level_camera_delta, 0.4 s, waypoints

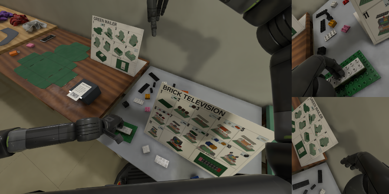R 25 198 476, 0 100 0, -7 0 100, 96, tips 15 -12 123, 21 106 124, 4 106 125, -13 107 122, -28 104 102. L -146 584 209, -5 99 -12, -37 -13 -92, 43, tips 15 -17 124, 24 -75 125, 7 -76 124, -10 -40 67, -22 -39 60. Base. Camera 634, 0 81 59, 100 0 0

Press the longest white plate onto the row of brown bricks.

R498500502500500500500 L500486500498500500503t500500500i500498501m500498502r500500500l500500500 B500500500
